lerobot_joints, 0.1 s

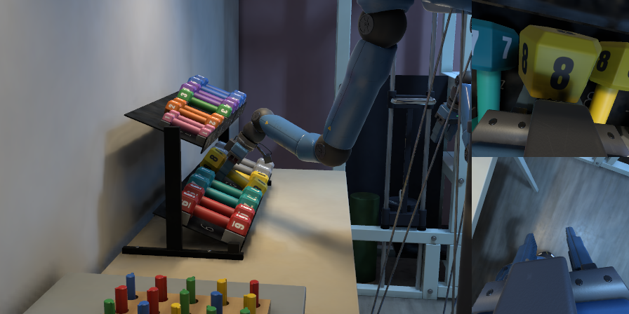R joints 42 -8 140 14 -106 -24, 370 -403 212, 46 -10 -88, -20 -98 1, 49. L joints 0 20 84 -27 -78 47, 646 315 120, 40 44 -80, 74 -68 0, 37. Torso joints 646. Base. Camera -996 1357 587, 81 -54 -21, -56 -83 0
{"right_j1.pos": 41.8, "right_j2.pos": -8.1, "right_j3.pos": 139.8, "right_j4.pos": 14.1, "right_j5.pos": -105.9, "right_j6.pos": -23.6, "right_grip.pos": 52, "left_j1.pos": 0.1, "left_j2.pos": 19.7, "left_j3.pos": 84.0, "left_j4.pos": -26.7, "left_j5.pos": -78.2, "left_j6.pos": 47.0, "left_grip.pos": 39, "t1.pos": 645.6, "forward.pos": 0.0, "left.pos": 0.0, "turn_left.pos": 0.0}

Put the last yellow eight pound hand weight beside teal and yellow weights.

{"right_j1.pos": 42.4, "right_j2.pos": -8.2, "right_j3.pos": 139.9, "right_j4.pos": 14.5, "right_j5.pos": -106.0, "right_j6.pos": -23.9, "right_grip.pos": 52, "left_j1.pos": 1.5, "left_j2.pos": 21.1, "left_j3.pos": 81.5, "left_j4.pos": -23.5, "left_j5.pos": -78.7, "left_j6.pos": 45.9, "left_grip.pos": 28, "t1.pos": 646.1, "forward.pos": 0.2, "left.pos": 0.0, "turn_left.pos": 0.0}
